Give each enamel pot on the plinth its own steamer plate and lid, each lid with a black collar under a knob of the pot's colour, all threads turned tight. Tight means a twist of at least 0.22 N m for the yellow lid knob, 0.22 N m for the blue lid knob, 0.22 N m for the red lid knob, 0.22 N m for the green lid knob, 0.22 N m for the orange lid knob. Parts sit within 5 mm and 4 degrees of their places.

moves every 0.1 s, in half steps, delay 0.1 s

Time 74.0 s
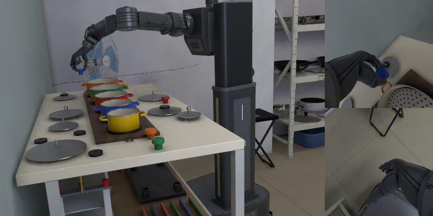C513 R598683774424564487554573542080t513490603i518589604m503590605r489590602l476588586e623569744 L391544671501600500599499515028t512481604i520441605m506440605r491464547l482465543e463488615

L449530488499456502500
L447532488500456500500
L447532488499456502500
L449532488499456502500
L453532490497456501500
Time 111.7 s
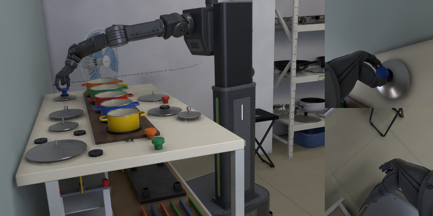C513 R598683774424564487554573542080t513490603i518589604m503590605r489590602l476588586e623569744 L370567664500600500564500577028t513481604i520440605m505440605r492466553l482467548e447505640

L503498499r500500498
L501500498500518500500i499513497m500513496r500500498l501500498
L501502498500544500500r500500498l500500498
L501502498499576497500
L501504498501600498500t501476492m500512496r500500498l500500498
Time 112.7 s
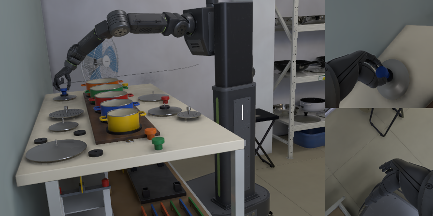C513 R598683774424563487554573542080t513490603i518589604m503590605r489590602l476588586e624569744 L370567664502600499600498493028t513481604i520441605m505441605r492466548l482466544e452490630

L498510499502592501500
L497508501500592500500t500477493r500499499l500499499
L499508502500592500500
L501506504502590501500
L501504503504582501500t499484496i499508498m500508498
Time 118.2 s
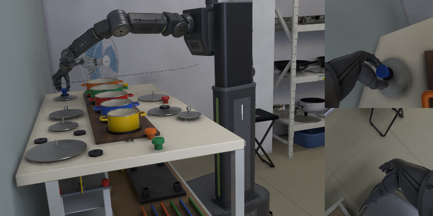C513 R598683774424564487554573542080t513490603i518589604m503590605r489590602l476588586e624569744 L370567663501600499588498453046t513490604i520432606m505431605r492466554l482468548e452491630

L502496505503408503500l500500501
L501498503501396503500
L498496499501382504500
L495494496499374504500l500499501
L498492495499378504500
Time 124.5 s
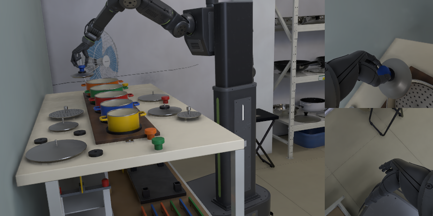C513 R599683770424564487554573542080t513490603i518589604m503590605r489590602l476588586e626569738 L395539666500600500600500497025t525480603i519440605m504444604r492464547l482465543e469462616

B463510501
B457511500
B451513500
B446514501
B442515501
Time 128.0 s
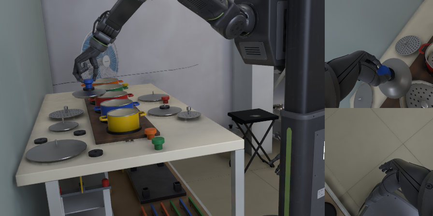C513 R633683642424564486553573543080t513490603i518589604m503590605r489590602l476588586e660569613 L432537536500600500600500498025t526480604i519440605m504445604r492464547l482465543e506461488

L589490518500508500500
L601506521500508500500
L596516521500506500500
L573524515501504498500
L547528510501504498500
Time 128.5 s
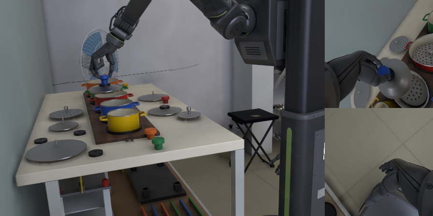C513 R634683642424563486553573543080t513490603i518589604m503590605r489590602l476588586e660569613 L447537539499600500600501494025t525480604i521440606m504444605r492464547l482465543e512457486

L524524504
L512518502
hold
hold
hold
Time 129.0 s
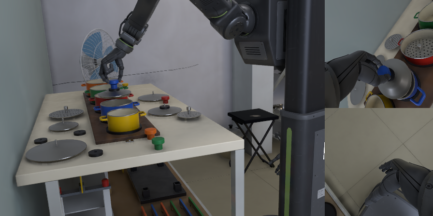C513 R633683642424564486553573543080t513490603i518589604m503590605r489590602l476588586e660569613 L453541541500600500600500492025t525480604i521440606m504444605r492464547l482465543e512458485

hold
L504504499t497477492i498515496m500510495
L507512498
L507520498
L504524499
L503526499
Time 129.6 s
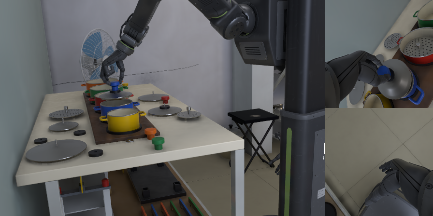C513 R633683642424564486553573543080t513490603i518589604m503590605r489590602l476588586e660569613 L453543541500600500600500492025t525480604i520440606m503445604r492464547l482465543e511459485

L502524501
L502520501
L503516499
L503512499
hold
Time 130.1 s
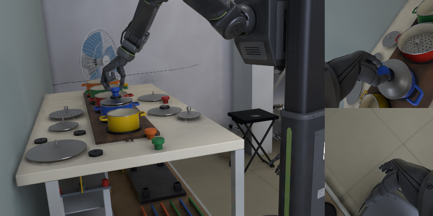C513 R633683642424564486553573543080t513490603i518589604m503590605r489590602l476588586e660569613 L453549541500600500600500492025t525480604i520440606m503445604r492464547l482465543e509462485

hold
L503500499
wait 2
L503500499500496500500t499488497i499508498m501505498
L503500499500494500500t500501500i500501500m500501500
Li500499500m500499500
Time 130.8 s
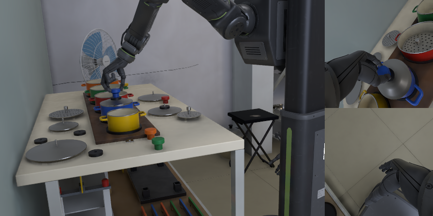C513 R633683642424564486553573543080t513490603i518589604m503590605r489590602l476588586e660569613 L453549540500600500600500493026t526481604i520440606m503444604r492464547l482465543e508463485

L502498501t500501500i500498500m499498500
L502496501t500501500i500498500m500497500
L500490500500498500500t500502500i500497500m500497500
L499474497500492500500t495508501i500493500m501491501r500500501l500501502
L493458489500486500500t492503501i500498500m501495501r500503503l501502503
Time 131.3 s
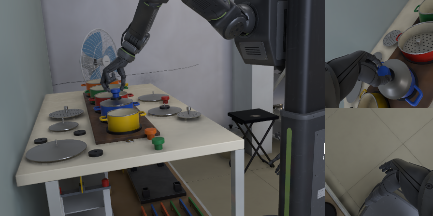C513 R633683642424564486553573543080t513490603i518589604m503590605r489590602l476588586e660569613 L453549541500600500600500495032t526483604i520436606m503441604r492464547l482465543e508463485

L473458467500476500500t490507501i500495500m501491501r500502505l500502504
L451472447500466500500t492506500i500495500m501492500r500501503
L435502431500460500500m501493500r500500502
L431530425500458500500t497503500r500500502l501500501
L432554427499456502500l501500501
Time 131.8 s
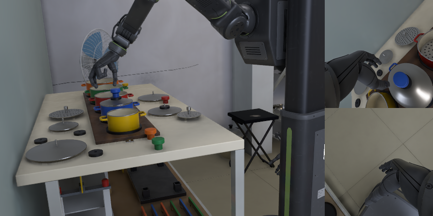C513 R634683642424563486553573543080t513490603i518589604m503590605r489590602l476588586e660569613 L443545530501600500598499519052t514493605i520428606m505428605r492466552l482467547e509461485

L435566431499456502500t499501500r500500502l501500501
L439574432499456502500r500500502l500500501
L440578435499456502500l500500502
L447576441499460502500r500500502
L455572448497464501500r500500501
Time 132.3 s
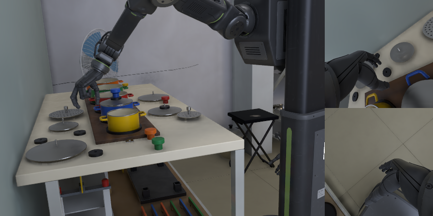C513 R633683642424564486553573543080t513490603i518589604m503590605r489590602l476588586e660569613 L431558518501600501589499546053t513494605i520428606m505428605r492466555l482467549e501470488

L467562461497474501500
L481550476
L493534489499492502500
L499520496
hold
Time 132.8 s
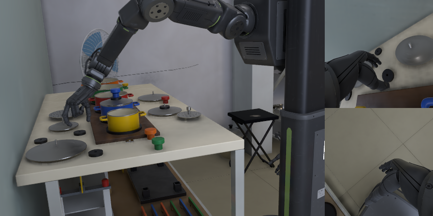C513 R633683642424564486553573543080t513490603i518589604m503590605r489590602l476588586e660569613 L425570511500600500581500558053t513494605i520428606m505428605r492466555l482467550e495479491

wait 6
L504498501
hold
hold
hold
L501512498
L501524498
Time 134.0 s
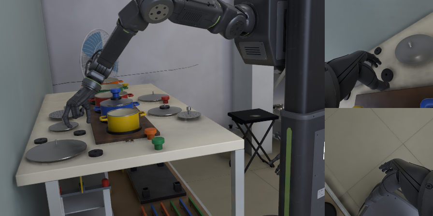C513 R633683642424564486553573543080t513490603i518589604m503590605r489590602l476588586e660569613 L425571511500600500581500559053t513494605i520428606m505428605r492466555l482467550e494480491

L501532498
L500530500
L503524499
L503518499t500498500i499501500m500503500
L503510499t500492500i499507500m500508500
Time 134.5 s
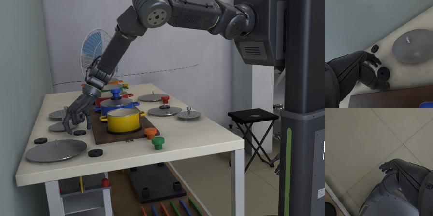C513 R633683642424564486553573543080t513490603i518589604m503590605r489590602l476588586e660569613 L425576511500600500581500559053t513494605i520428606m505428605r492466555l482467550e493484493

L502506501t500489500i500511500m500512500
Lt499489500i500510500m500511500
Lt500495500m500505500
Lt500500499m500501499
Lt500495499i500502499m500504499
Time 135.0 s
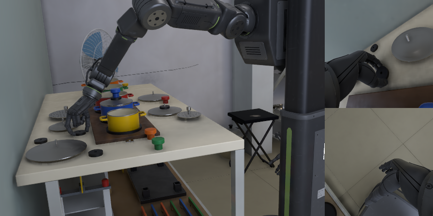C513 R634683642424563486553573543080t513490603i518589604m503590605r489590602l476588586e660569613 L425578511500600500581500559035t513485605i520438606m505438606r492466555l482467550e492485493

Lt500489498i500504499m500506498r500500498l500500498
Lt501485497i499505499m500507498l501500498
Lr500500497
Lt501486497i499506499m500508498l501500498
Lr500500498
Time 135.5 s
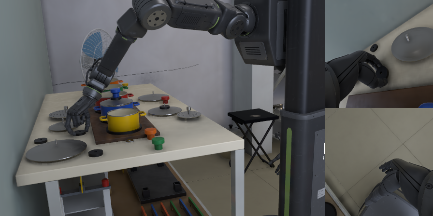C513 R633683642424563486553573543080t513490603i518589604m503590605r489590602l476588586e660569613 L425578511500600500581500559033t513484604i520439605m505439605r492466553l483467548e492485493

Lt500487498m500509498r500500498l500500498
L504492495
L502474488500496500500r500500498l500500498
L497458467500492500500t500488498i500504499m500507498r500500498
L493448436500486500500t500490498i500503499m500506498r500500498l500499498
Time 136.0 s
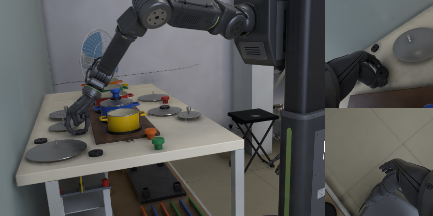C513 R633683642424564486553573543080t513490603i518589604m503590605r489590602l476588586e660569613 L425576510500600500580500560032t513484604i520439605m505439605r492467550l482467545e493484493

L488448407500482500500r500499498
L486452389500480500500
L484458382500480500500l500499499
L483462380500480500500
L483466384499480502500r499499499
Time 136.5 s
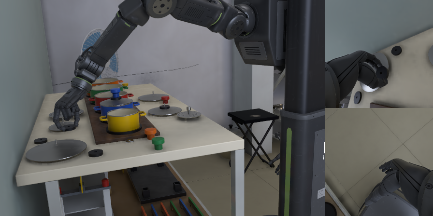C513 R633683642424564486553573543080t513490603i518589604m503590605r489590602l476588586e660569613 L422567490500600500572500569033t513485604i520439605m505439605r492466548l482466543e496477490

L485472393499482502500
L490486414497486501500t500489498m500507498l500499500
L495504443498490499500r500499499
L498516470
L498516487t500490498
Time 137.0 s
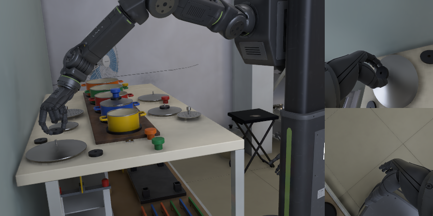C513 R633683642424564486553573543080t513490603i518589604m503590605r489590602l476588586e660569613 L419564472500600500564500577033t513484604i520439605m505439605r491465547l482465543e497477489

L501512496
hold
hold
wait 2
L500502500
L500504500501500503500
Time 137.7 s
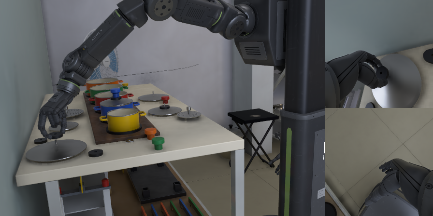C513 R633683642424564486553573543080t513490603i518589604m503590605r489590602l476588586e660569613 L419566471500600500564500577033t513485604i520439605m505439605r491464547l482465543e496479489

L500508500
L502510501
L502512501500500500500
L503514499
L503514499
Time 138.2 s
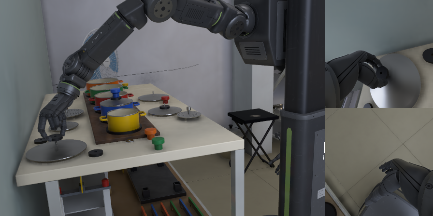C513 R633683642424564486553573543080t513490603i518589604m503590605r489590602l476588586e660569613 L418568471500600500564500577033t513485604i520439605m505439605r491464547l482465543e496481490

L503512499
L503512499
L502512501
L502514501
L502512501
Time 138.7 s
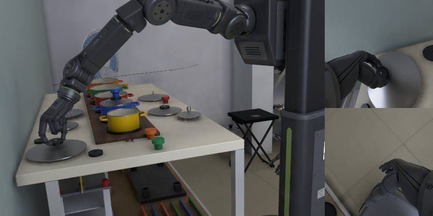C513 R633683642424564486553573543080t513490603i518589604m503590605r489590602l476588586e660569613 L418571471500600500564500577033t513485604i520439605m505439605r491464547l482465543e495482490

L502508501
hold
hold
hold
L503500499500498500500t500495499i500501500m500503499
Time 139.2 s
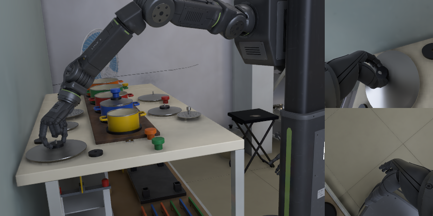C513 R633683642424564486553573543080t513490603i518589604m503590605r489590602l476588586e660569613 L418573471500600500564500577033t513485604i520439605m505439605r491464547l482465543e494483490

L503498499500496500500t500501500i500501500m500501500
L503498499500494500500i500499500m500499500
L502496501t500501500i500498500m500498500
Lt500501500i500497500m500497500
L502490501500500500500t500502500i500497500m500497500
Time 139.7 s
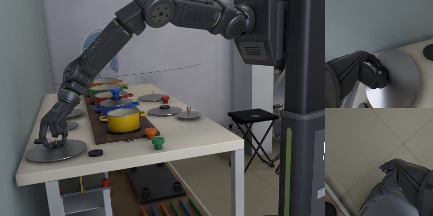C513 R633683642424564486553573543080t513490603i518589604m503590605r489590602l476588586e660569613 L418573471500600500562500579037t513487604i520437605m505437605r491464547l482465543e494484491

L499474504t500507500i500492500m500492500r500500502l500502502
L493460514500502500500t500501500i500497500m500496500r500501503l500501502
L477460543t500505500i500494500m500493500r500502506l501502504
L456470571500502500500r500500504l500501502
L439484591500502500500t500503500r500500502
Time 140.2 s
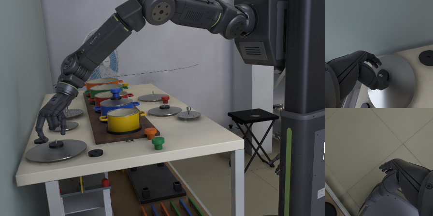C513 R634683642424563486553573543080t513490603i518589604m503590605r489590602l476588586e660569613 L416567475500600500562500578049t513492604i520431605m505430605r492466551l482467546e495482490

L428492596500504500500r500500502l500500501
L428500589
L437506577
L455514556r500500502l500500501
L473522535l500500501
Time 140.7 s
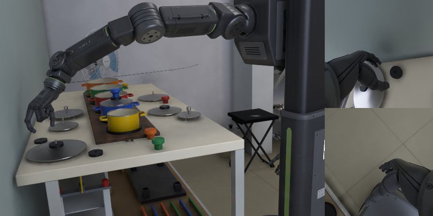C513 R633683642424564486553573543080t513490603i518589604m503590605r489590602l476588586e660569613 L402567493501600500564500577053t513494604i520429605m505428605r492466554l482467547e488495498

L486520516l500500501
L496514505l501500501
L500506500l501500501
hold
Ll500500501
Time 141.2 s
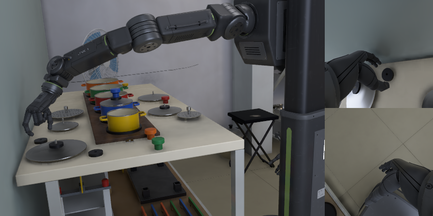C513 R633683642424564486553573543080t513490603i518589604m503590605r489590602l476588586e660569613 L399570496500600500564500577053t513494604i520429605m505428605r492466555l482467549e486502503

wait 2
L503512499
L503526499
L503534499
L503532499
L503524499
